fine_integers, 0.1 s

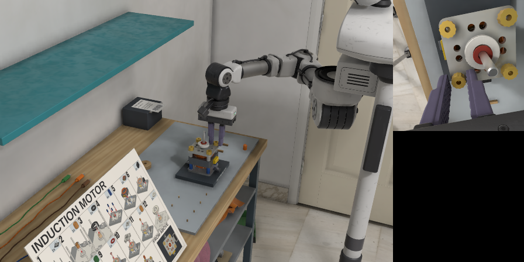R 589 -19 938, 0 1 -100, 100 3 0, 21. Base. Camera 102 1380 1733, 33 -83 -46, -93 -38 2
58943,-1878,93846,-21801,-22523,-89,2081,0,0,0

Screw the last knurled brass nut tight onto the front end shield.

58959,-1882,93859,-15157,-27553,-128,2081,-13,7,-1
